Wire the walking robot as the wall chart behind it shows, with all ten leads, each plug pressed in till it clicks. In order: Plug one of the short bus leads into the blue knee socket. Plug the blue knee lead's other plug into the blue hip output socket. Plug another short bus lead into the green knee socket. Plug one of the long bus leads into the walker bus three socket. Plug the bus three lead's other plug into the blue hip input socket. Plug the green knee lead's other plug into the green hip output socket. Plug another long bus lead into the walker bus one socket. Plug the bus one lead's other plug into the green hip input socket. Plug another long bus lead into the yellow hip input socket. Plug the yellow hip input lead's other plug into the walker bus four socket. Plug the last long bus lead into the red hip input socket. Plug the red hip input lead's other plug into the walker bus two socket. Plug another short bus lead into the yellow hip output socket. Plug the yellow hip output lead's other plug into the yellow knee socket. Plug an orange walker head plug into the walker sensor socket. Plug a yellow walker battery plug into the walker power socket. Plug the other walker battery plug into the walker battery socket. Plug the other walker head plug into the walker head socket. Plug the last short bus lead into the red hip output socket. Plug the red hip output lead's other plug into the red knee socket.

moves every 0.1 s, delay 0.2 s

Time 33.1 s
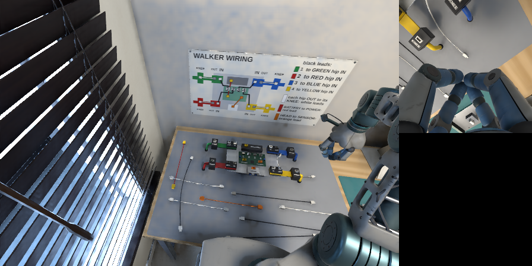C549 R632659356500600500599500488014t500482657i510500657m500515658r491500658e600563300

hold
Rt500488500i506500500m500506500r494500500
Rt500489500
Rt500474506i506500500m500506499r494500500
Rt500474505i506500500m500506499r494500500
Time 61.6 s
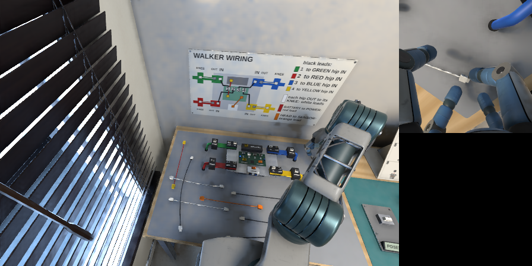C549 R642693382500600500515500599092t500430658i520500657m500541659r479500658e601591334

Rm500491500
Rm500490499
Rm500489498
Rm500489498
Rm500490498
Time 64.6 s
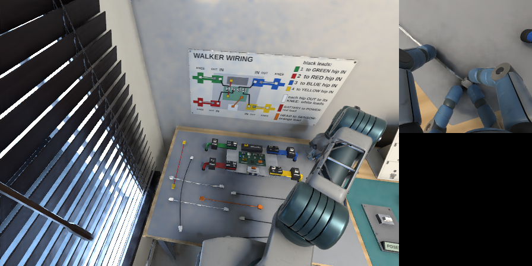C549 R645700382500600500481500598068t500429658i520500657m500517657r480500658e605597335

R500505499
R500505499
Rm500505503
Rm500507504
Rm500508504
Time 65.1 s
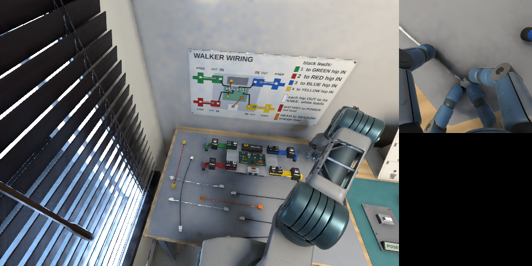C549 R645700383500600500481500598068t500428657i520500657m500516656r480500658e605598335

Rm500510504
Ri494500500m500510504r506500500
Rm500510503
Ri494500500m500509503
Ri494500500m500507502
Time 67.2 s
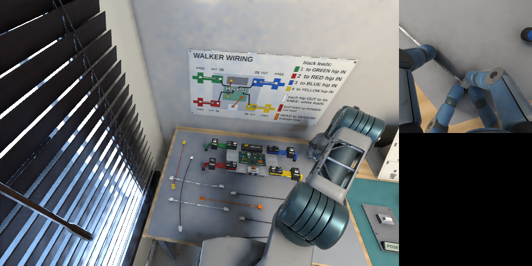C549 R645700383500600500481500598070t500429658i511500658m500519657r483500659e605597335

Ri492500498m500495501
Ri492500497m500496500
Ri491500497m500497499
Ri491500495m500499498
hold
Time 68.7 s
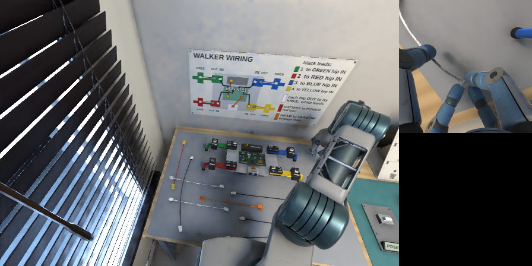C549 R645692382500600500481500598071t500429658i511500657m500519657r482500659e604593334

hold
Ri499500500m500499500r502500499
Ri498500499r509500498
Ri496500499
Ri494500498
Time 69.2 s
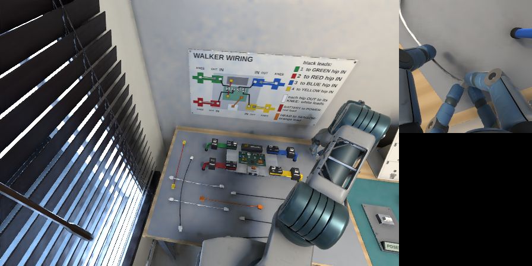C549 R645692382500600500481500598070t500429658i511500658m500519658r482500660e604593334

Ri491500496
Ri488500494
hold
hold
hold
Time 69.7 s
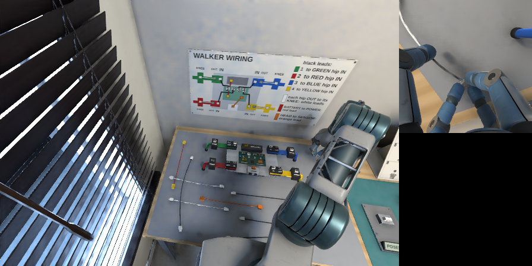C549 R645692382500600500481500598070t500429658i511500659m500518658r483500661e604593334

hold
R499488500500502500500
R499474500500505500500
R498458499500509500500
R498448498500512500500
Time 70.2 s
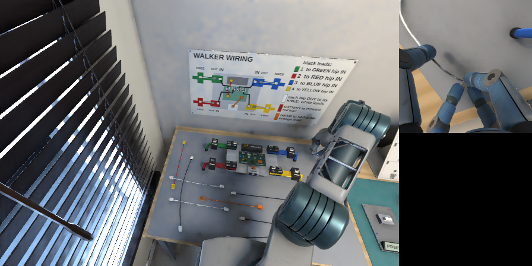C549 R645687382500600500484500599070t500429658i510500658m500518658r482500661e603590333

R498439498500514500500
R496437497499515500500
R489446495499514501500
R481462493500511501500
R474492492500507500500
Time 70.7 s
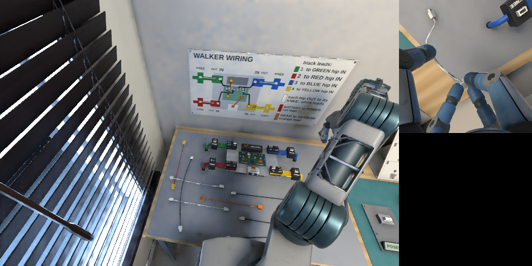C549 R643660381501600501507499600070t500429658i510500658m500518658r482500661e596576327

R470518492
R468532494499500501500
R469533494
R469528497
R469522501
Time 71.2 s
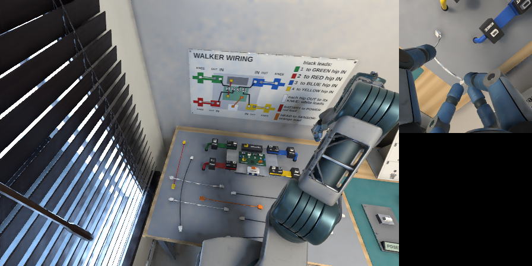C549 R626665377500600500515500599070t500429658i510500658m500518658r482500661e587570325

R472516505
R475511507
R476507509
R479505509
R487502506
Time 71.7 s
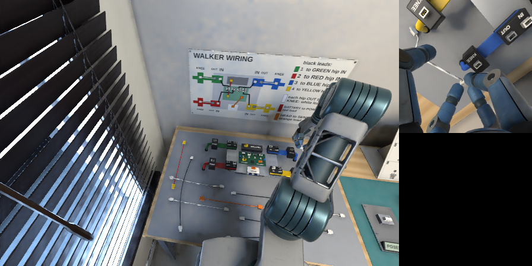C549 R612673380500600500515500599070t500429658i510500658m500518658r482500661e580569328

hold
hold
R500500500
hold
hold
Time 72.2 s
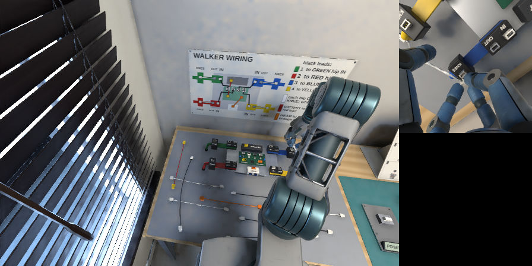C549 R609674382500600500515500599070t500429658i510500658m500518658r482500661e578569329

hold
R498505500
R496509501500500499500
R497510501
R499508501
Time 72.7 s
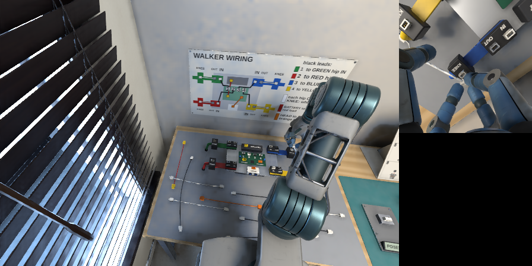C549 R608676382500600500515500599070t500429658i510500658m500518658r482500661e578570330

R500507500i499500499
R501508500
R500508500i498500498
R499507499i495500497
R498507499499500501500i491500495
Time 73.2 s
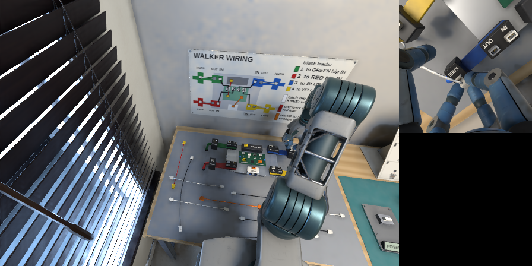C549 R608678383501600501515499599070t500429658i513500659m500518658r485500660e578571331

R498506499i488500494
hold
Ri489500495
R500500501500500500500i490500496
hold
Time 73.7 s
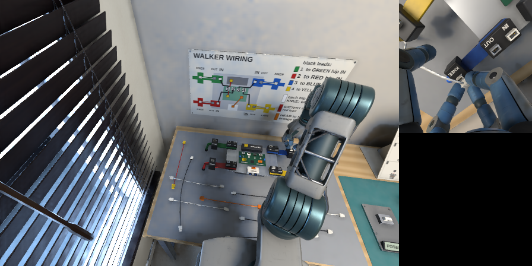C549 R608678383501600500515500599070t500429658i512500658m500518658r485500660e578571332

R500501500i491500497
Ri490500496
Ri489500495
Ri488500494
R500500499500500501500
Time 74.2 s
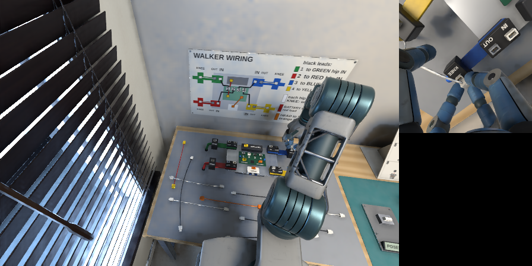C549 R608678383502600500515499599070t500429658i511500659m500518658r483500661e578571331

R500498499500500502500
R500494498
R500489497
R498490492
R498494487
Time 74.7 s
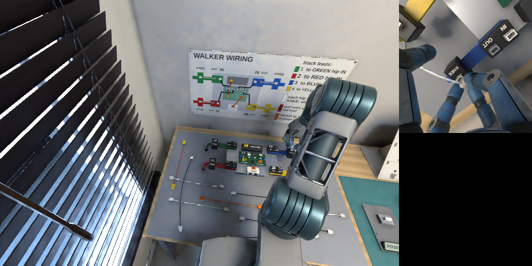C549 R608676382500600500515500599070t500429658i510500658m500518658r482500661e578570330

R499497489
R499499495499500500500
hold
hold
hold
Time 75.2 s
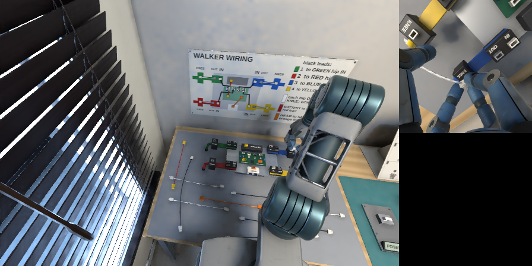C549 R607674378500600500515500599070t500429658i510500658m500518658r482500661e577567327

hold
hold
Rt500515500i500500499m500496500
Rt500522501
Rt500514503i501500499m500495500
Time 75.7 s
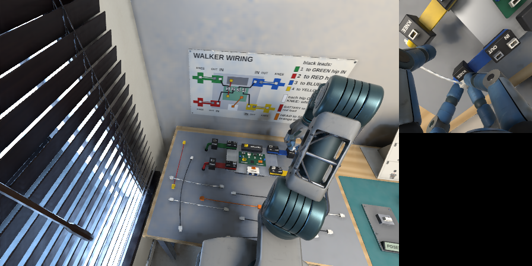C549 R607674378500600500515500599066t500432658i510500658m500518658r482500661e577567327

Rt500511503i499500498m500492499
Rt500512502i495500497m500492498
Rt500515500i491500495m500490496
Rt500516499i488500494m500493496
Rt500516499i489500496m500497497
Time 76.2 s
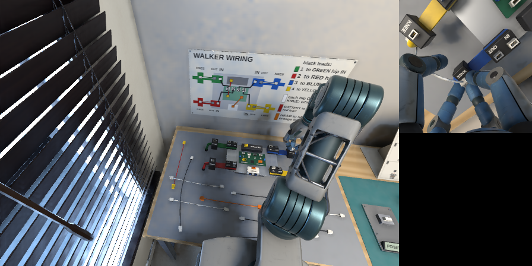C549 R607674378500600500515500599035t500458661i513500658m500512658r485500660e577568327

hold
hold
Rt500510498i497500499m500502501
Ri496500498m500505502
Rt500507498i494500497m500507503
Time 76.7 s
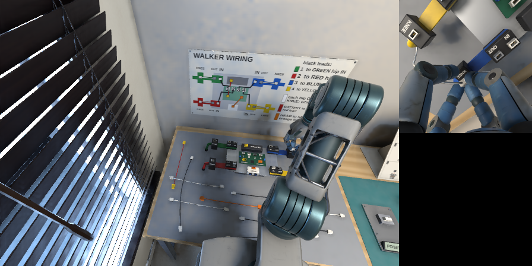C549 R607674378500600500515500599017t500475660i512500659m500512656r484500661e577567327

Ri491500495m500504502
R500501497i489500494m500499500
R499503492i488500494
R499505492i487500493
R500507496
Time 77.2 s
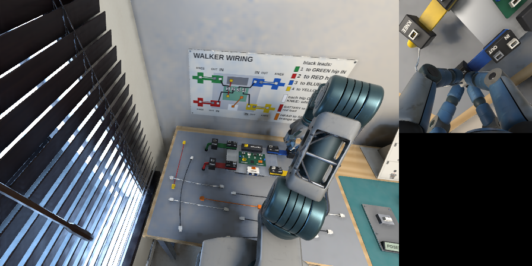C549 R607674377500600500515500599015t500482658i511500658m500516659r483500661e577567326

R500507500
R500504503
R500502505i500500501
R501502507
R501502506m500501500
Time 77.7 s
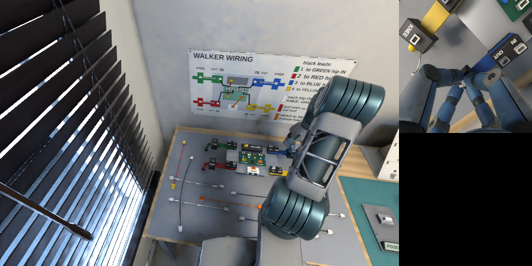C549 R607676376500600500515500599012t500482658i509500657m500513657r482500661e577568328

R501502505i497500498m500503501
R501503505i495500497m500506502
R500503505i494500496m500509503
R500503504i491500495m500512505
hold
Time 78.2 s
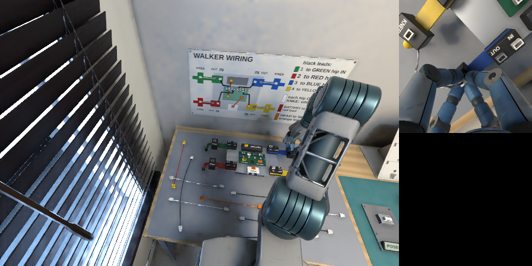C549 R607677379500600499515501599009t500482658i513500659m500511656r485500660e578569329

hold
hold
Ri498500499m500499502
hold
hold
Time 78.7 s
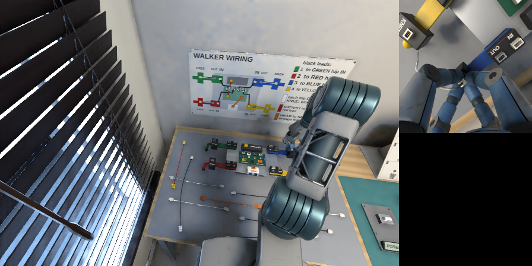C549 R607677379500600499515501599009t500482658i513500659m500510655r485500660e578569329

Rt500501499i496500498m500503501r508500496
Rt500510495i482500490m500491494r521500488
Rt500518490i470500480m500479485r533500478
Rt500522486i463500472m500471478r540500470
Rt500521488m500472479r540500471
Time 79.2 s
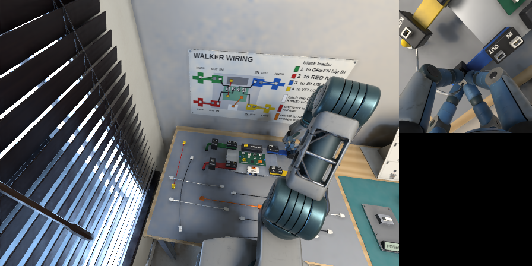C549 R607677379500600500515500599004t500484656i513500658m500508655r486500660e578569329

Rt500520488i464500474
Rr539500471
hold
hold
R499498500
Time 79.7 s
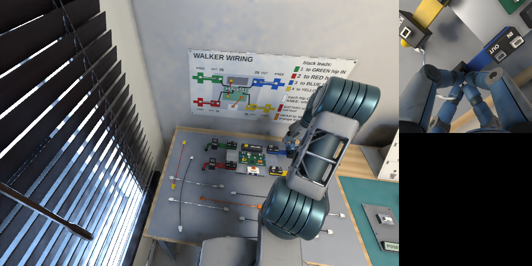C549 R608677379500600500515500599002t500485656i512500658m500507654r487500659e578569329

R499494500
R499489500
R500487500
R500492500
hold
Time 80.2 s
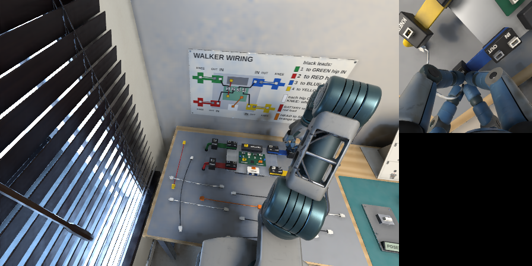C549 R607673379500600500515500599002t500485656i512500658m500507654r487500659e577568328

hold
hold
hold
hold
hold
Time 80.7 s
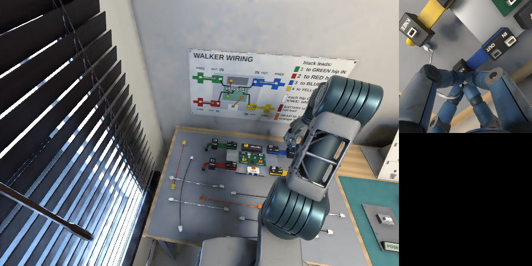C549 R607673379500600500515500599002t500485656i512500658m500507654r487500659e577568327

hold
hold
hold
R500499500
hold
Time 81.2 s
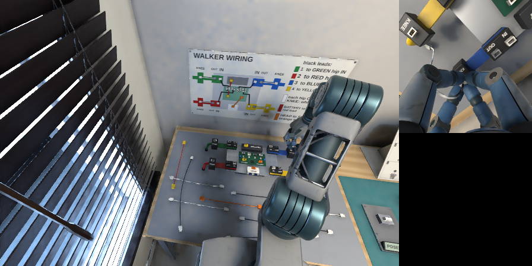C549 R607673379500600500515500599002t500485656i512500658m500507654r487500659e577568327

hold
hold
hold
hold
hold
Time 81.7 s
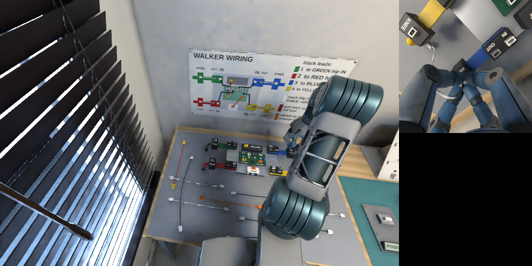C549 R607673379500600500515500599002t500485656i512500658m500507654r487500659e577568327

hold
hold
hold
hold
Rt500519490i480500488r523500486
Ri506500500r494500500
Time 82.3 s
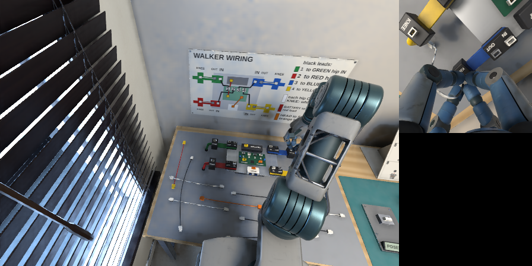C549 R607673379500600500515500599002t500485656i512500658m500507654r487500659e577568327

hold
Rt500519489i506500500r494500500
Ri506500500r494500500
Ri506500500r494500500
Ri506500500r493500501
